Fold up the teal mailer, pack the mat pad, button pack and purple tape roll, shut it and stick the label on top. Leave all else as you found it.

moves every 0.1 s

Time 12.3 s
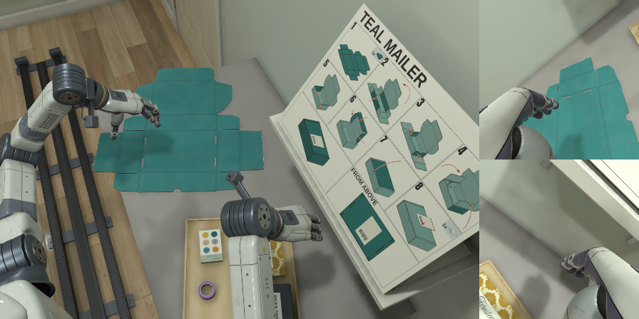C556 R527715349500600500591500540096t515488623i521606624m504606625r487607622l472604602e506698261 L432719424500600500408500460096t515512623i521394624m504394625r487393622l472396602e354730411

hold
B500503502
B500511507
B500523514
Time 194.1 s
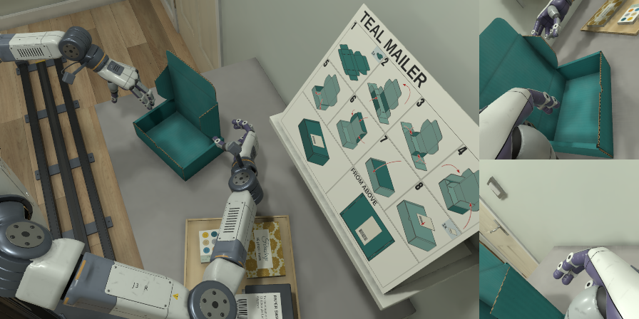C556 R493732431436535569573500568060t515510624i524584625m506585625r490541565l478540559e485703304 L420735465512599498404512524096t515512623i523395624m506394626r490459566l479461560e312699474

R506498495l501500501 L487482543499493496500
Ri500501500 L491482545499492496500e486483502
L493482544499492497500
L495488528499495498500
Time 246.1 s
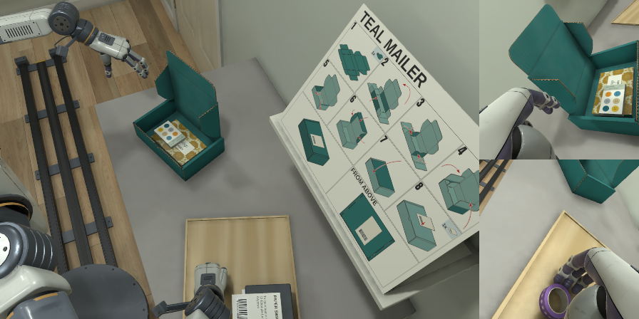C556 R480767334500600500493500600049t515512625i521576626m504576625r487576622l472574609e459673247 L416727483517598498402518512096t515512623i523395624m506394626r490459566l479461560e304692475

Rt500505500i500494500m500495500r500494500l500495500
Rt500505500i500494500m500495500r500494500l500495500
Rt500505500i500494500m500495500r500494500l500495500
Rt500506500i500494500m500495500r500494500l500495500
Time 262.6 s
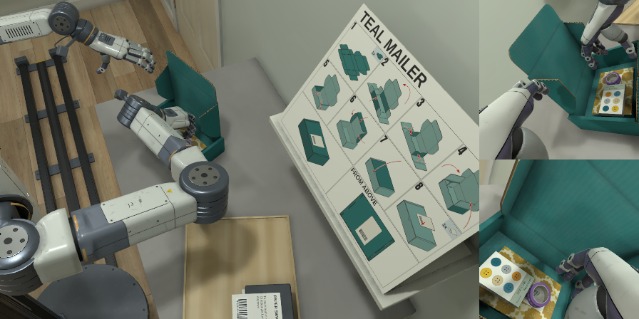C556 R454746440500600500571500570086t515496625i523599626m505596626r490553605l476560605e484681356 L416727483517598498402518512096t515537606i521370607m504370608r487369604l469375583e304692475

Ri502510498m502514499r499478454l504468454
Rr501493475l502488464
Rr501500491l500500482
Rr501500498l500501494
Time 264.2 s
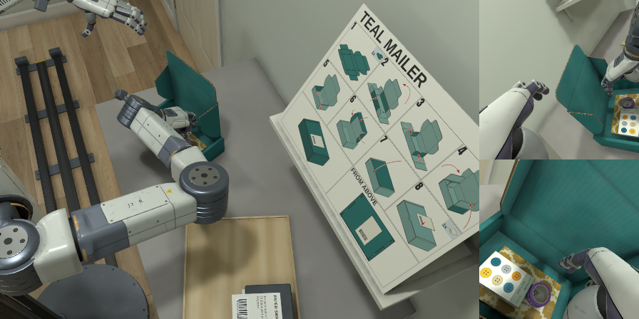C556 R454746440500600500571500570096t515488623i524605624m507606625r490540567l479539560e484681356 L416692483517598498402518512096t515537606i521370607m504370608r487369604l469375583e311683479

hold
hold
hold
L501502500500498500500
L503504500500496501500e498498500
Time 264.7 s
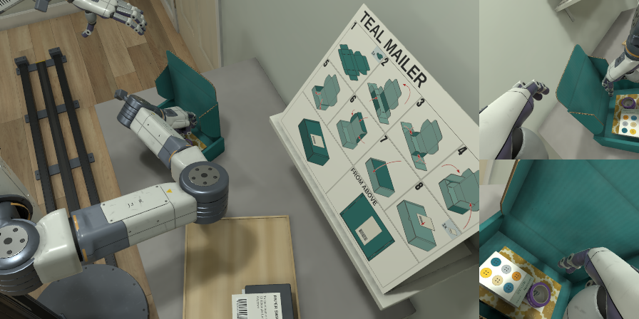C556 R454746440500600500571500570096t515488623i524605624m507606625r490540567l479539560e484681356 L416692483517598498402517511096t515537606i521370607m504370608r487369604l469375583e311683479

L504506500501494502500
L505506499501492502500
L507508499501489502500
L509508499501487501500
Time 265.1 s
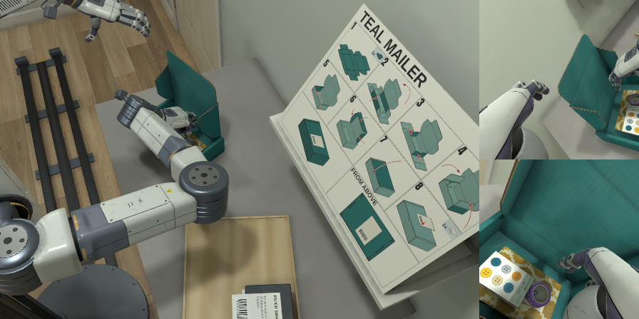C556 R454746440500600500571500570096t515488623i524605624m507606625r490540567l479539560e484681356 L418695483514599501401514498096t515537606i521370607m504370608r487369604l469375583e312683480

L511509498501485500500e505498502
L511509498502483499500e505496502
L512508499503482498500e506498502
L512509500505481496500e507501501
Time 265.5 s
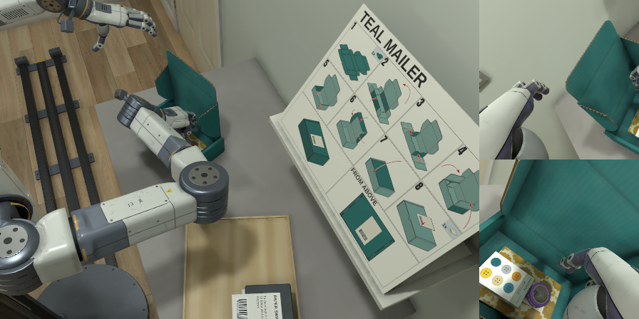C556 R454746440500600500571500570096t515488623i524605624m507606625r490540567l479539560e484681356 L423699483515599508405517475096t515537606i521370607m504370608r487369604l469375583e314682480

L511511501507481495500e507501501
L508513503509482495500e505497502
L505513506510483495500e505497502
L502513509512484495500e505500501
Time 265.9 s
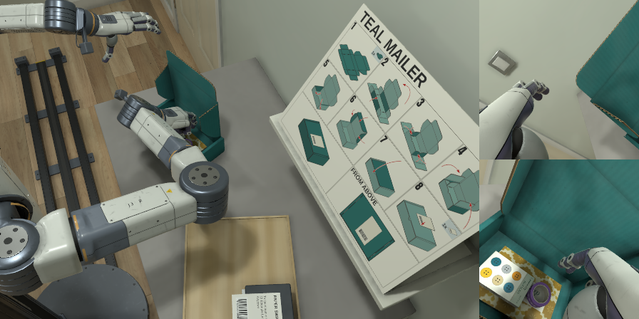C556 R454746440500600500571500570096t515488623i524605624m507606625r490540567l479539560e484681356 L426704485518595524415528455096t515537606i521370607m504370608r487369604l469375583e316682481

L500510508514485493500e504499501
L499507506514487491500e502497501
L500502503514489488500e502497501
L500498500514492487500e504498500
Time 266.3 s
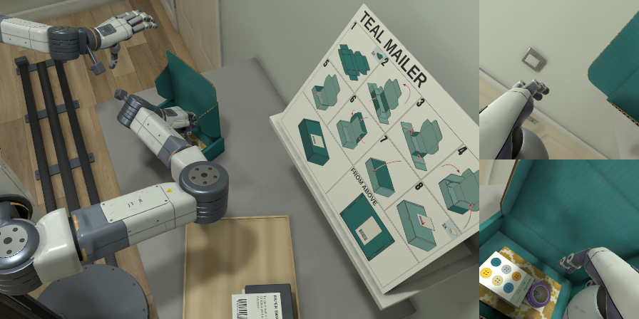C556 R454746440500600500571500570096t515488623i524605624m507606625r490540567l479539560e484681356 L426706488525585546429548448096t515537606i521370607m504370608r487369604l469375583e318681481

L500495496514494486500e502499501
L500493493513496484500e502498501
L500491489511498483500e502498501
L500489487509500483500e502498501
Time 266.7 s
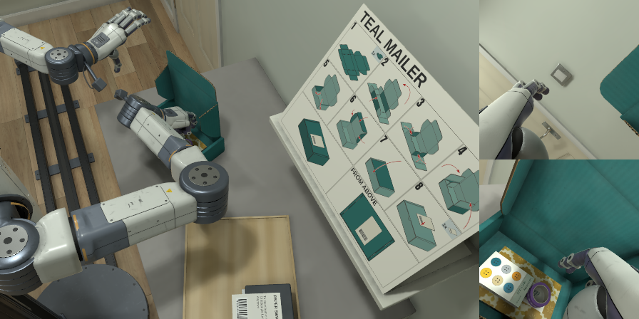C556 R454746440500600500571500570096t515488623i524605624m507606625r490540567l479539560e484681356 L427702485540569560445571455096t515537606i521370607m504370608r487369604l469375583e318680482

L499488485508502484500e501499500
L499489484507503485500e501500500
L498490484506504486500e501498500
L498491485504504488500e501497501
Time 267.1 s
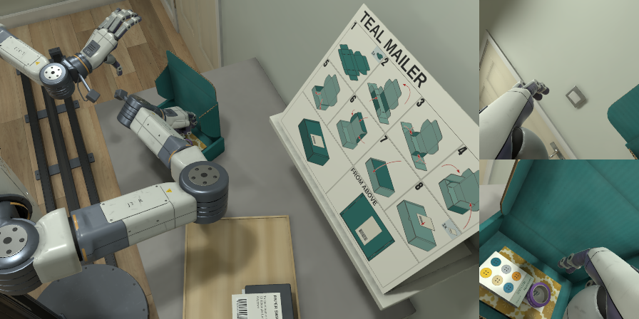C556 R454746440500600500571500570096t515488623i524605624m507606625r490540567l479539560e484681356 L427697479556553564460585465096t515537606i521370607m504370608r487369604l469375583e319680482

L498491487503504490500e501498500
L499494489502503492500e502501500
L499496492501503494500e501501499
L499497495501502497500
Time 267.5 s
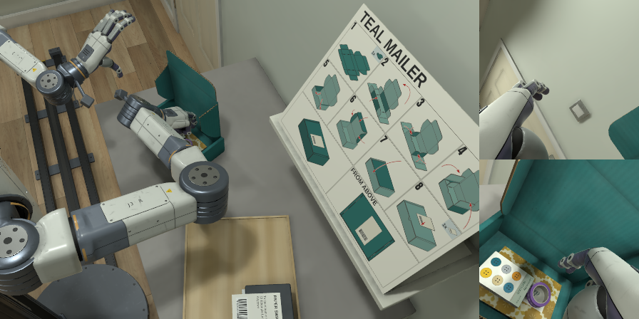C556 R454746440500600500571500570096t515488623i524605624m507606625r490540567l479539560e484681356 L426694474564545563468589468096t515537606i521370607m504370608r487369604l469375583e319680482

hold
hold
hold
R498496478502499502500 Lt500493507i500511509m500511509r500511509l503509510
R497492456504498505500 Lt500488510i500512510m500512510r500512510l503510511
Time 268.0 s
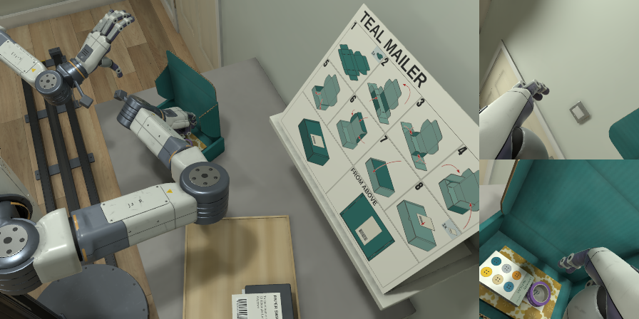C556 R453746438499600500571500571096t515488623i524605624m507606625r490540567l479539560e485681353 L426694474564545563468589469096t515535608i521372609m504372610r487371607l470377585e319680482

R496490444505497507500 Li500512510m500512510r500512509l502511511
R496489443505497507500e518495443 Lt500491505i500512508m500512508r500512508l500511509
R496490445505497507500e514495440 Lt500494503i500513508m500513507r500512507l500511508
R497491449504497507500e509495440 L502501499i500514507m500513505r500512506l500510507
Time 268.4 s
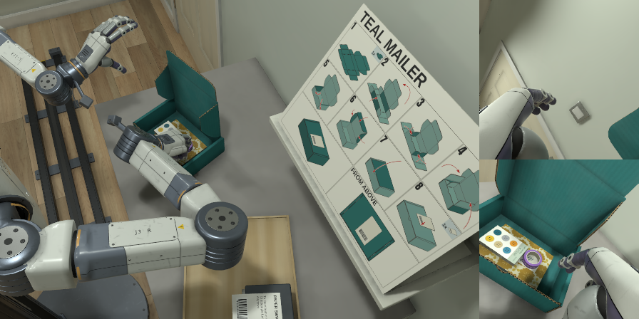C556 R452741415490599508568501573096t515488623i524605624m507606625r490540567l479539560e493680330 L426694474564545563468590469096t515522617i521389622m504389623r487388619l472392600e319680482

R500493456505497508500e505496437 L516503489t500496502i500514504m500512502r500512503l501509506
R504495463506497509500e500495439 L532504476t500495503i500512502m500511501r500511501l500508504
R511500473506497511500 L541505469t500492505i500512500m500512500r500512500l500506503e562516499
R517503484507496512500 L543506468t500493504i500510500m500512500r500511500e563515494
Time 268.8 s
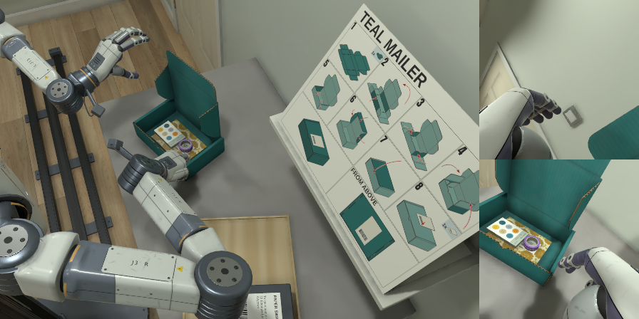C556 R453739400477596515565503576096t515488623i524605624m507606625r490540567l479539560e493678305 L437695466564545563468590469096t515516621i521406626m504404625r487403622l472403606e335684482

R522506496508495513500 L541506469t500489504i500510500m500512500r500512500l500500501e560514490
R526508506509495513500 L540505469t500488502i500504500m500506500r500510500l501509503e557513486
R531511517510495514500 L540505470i500503500m500505500r500505500e554513482
R535513524511495515500 L540505471499500500500t500489500i500504500m500504500r500503500l500509502e550510480
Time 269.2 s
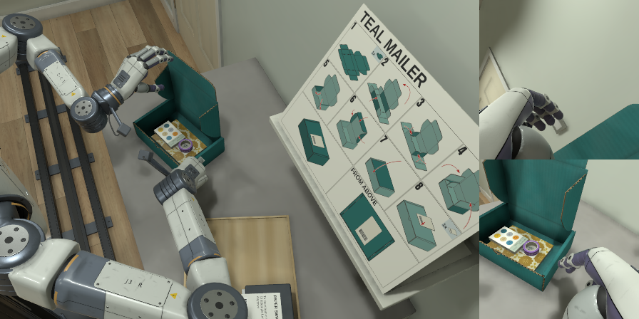C556 R462742402459588523558506581096t515488623i524605624m507606625r490540567l479539560e491677294 L453697454564545563468590469073t515502625i521415626m504415625r487416622l473413610e359690477

R531511523509496512500e505491515 L531505477t500490500m500503500l499502500
R522508518507497508500e506487519 L521503484t500490500l499499499
R515506515505498506500e505490518 L515502489t500498500i500502500m500502500l499498498
R515506513504498506500e503499515 L514501490500500499500t501487499i500509499m500505499
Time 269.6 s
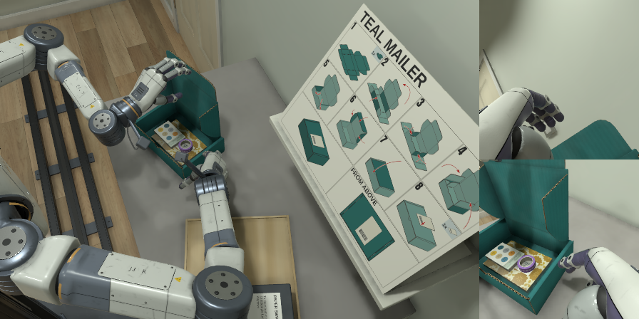C556 R471746410445578530553505585096t515488623i524605624m507606625r490540567l479539560e493673301 L464699446563545563468589468059t515492625i521419626m504418625r487417622l473417611e371692471

R517506513504498506500 L515502491t500497500i500500499m499500500l500497498
R520508516505498507500 L516504495t500500499i500498500m500499500l500499499
R522510517506497509500 L516505502t500502500i500495500m500497500
R523510519507497509500 L515505506m500499500
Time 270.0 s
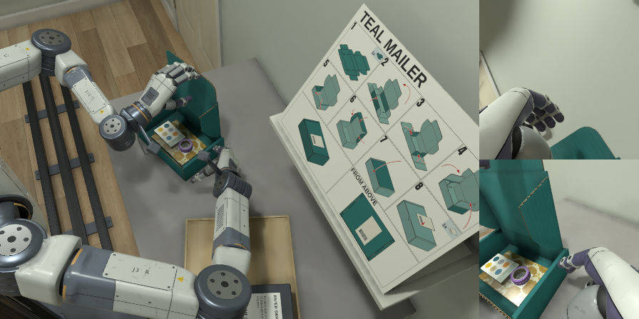C556 R479748416437570533550505587096t515488623i524605624m507606625r490540567l479539560e492684303 L470700444564545563469589468055t515489624i521419625m504419625r487417622l473416609e376693468

R525511522508496510500 L516506511i500499500
R529513527510496512500 L519507516e503498499
R525515528510496512500 L518507516
R511515528507497509500 L511504510
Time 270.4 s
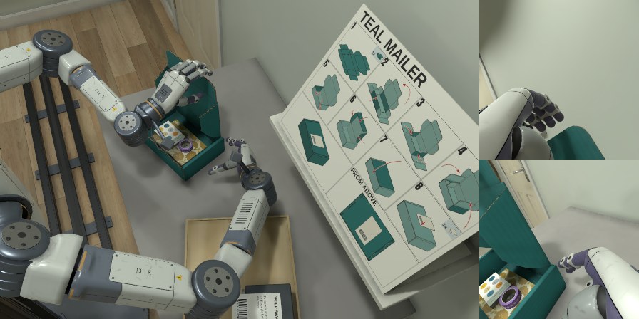C556 R489753427424555536544501590096t515488623i524605624m507606625r490540567l479539560e486703315 L478703450564545563469589468055t515488624i521418625m504418625r487417622l473416609e377693467

R495514527503499505500
R482512525
R482509520
R489506510
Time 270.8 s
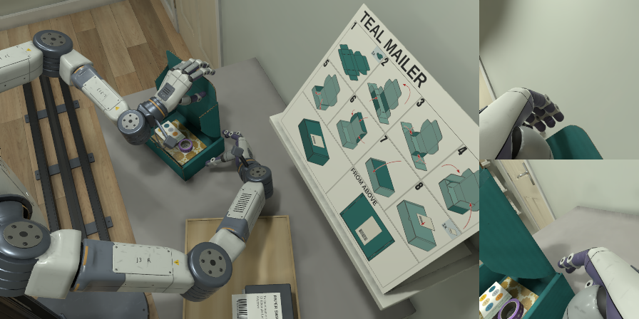C556 R484757437421550537543501590096t515488623i524605624m507606625r490540567l479539560e482709326 L478703450564545563469589468055t515488624i521418625m504418625r487417622l473416609e377693467

R498503503
hold
hold
L499500500
